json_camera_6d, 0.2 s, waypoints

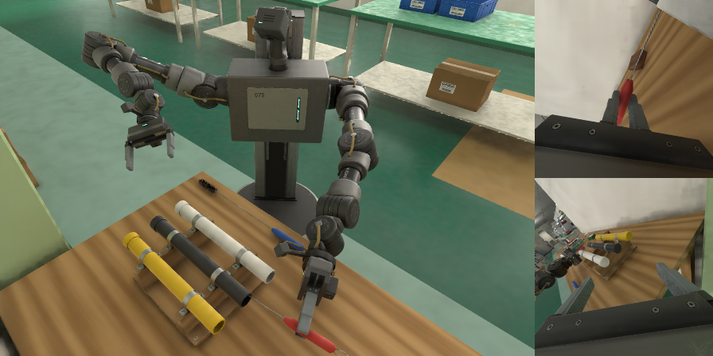R -321 -51 919, 20 83 -53, -95 29 10, 110. L 65 277 618, -31 70 -65, -7 66 74, 16. Camera 689, 0 -77 -64
{"right": {"position": [-0.321, -0.051, 0.919], "rotation": [-0.232, -0.484, -0.844, -0.952, 0.290, 0.096], "gripper": 0.110}, "left": {"position": [0.065, 0.277, 0.618], "rotation": [-0.949, -0.275, 0.156, -0.070, 0.664, 0.745], "gripper": 0.016}}

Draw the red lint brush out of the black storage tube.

{"right": {"position": [-0.320, -0.052, 0.919], "rotation": [-0.232, -0.484, -0.844, -0.953, 0.289, 0.096], "gripper": 0.110}, "left": {"position": [0.120, 0.279, 0.605], "rotation": [-0.983, -0.170, 0.071, -0.065, 0.681, 0.729], "gripper": 0.000}}
